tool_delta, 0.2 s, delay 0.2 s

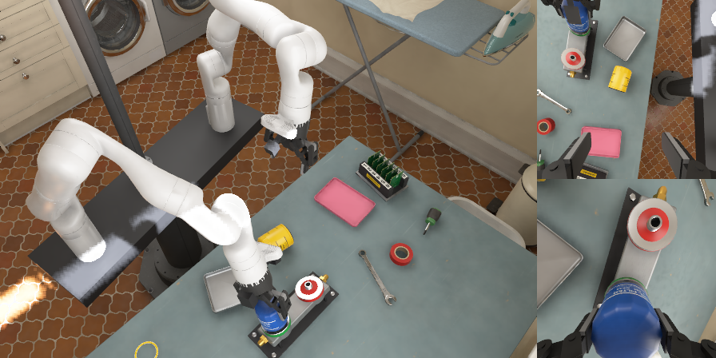R -38 1028 389, 24 94 -24, 85 -33 -42, 67. L 19 866 715, -9 99 -13, -80 1 61, 85. Camera 1960, -3 80 60, 100 4 0

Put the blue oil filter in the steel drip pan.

R501500495500500445490 L500500500
